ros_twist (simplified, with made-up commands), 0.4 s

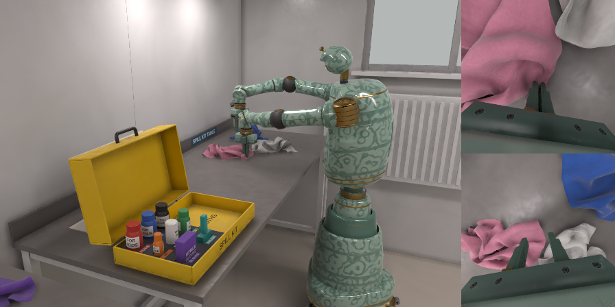R 644 -260 115, 1 1 -100, -53 -85 -1, 41. L 568 -73 14, 1 0 -100, -99 15 0, 3. Base. Camera 147 1962 667, 23 -93 -30, -97 -24 -1

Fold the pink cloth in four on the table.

right_twist: {linear: {x: 0.000, y: 0.000, z: 0.000}, angular: {x: 0.00, y: 0.00, z: 0.00}}
right_gripper: {position: 0.041}
left_twist: {linear: {x: -0.001, y: 0.003, z: 0.044}, angular: {x: 0.00, y: 0.00, z: 0.00}}
left_gripper: {position: 0.001}
cmd_vel: {linear: {x: 0.000, y: 0.000}, angular: {z: 0.000}}
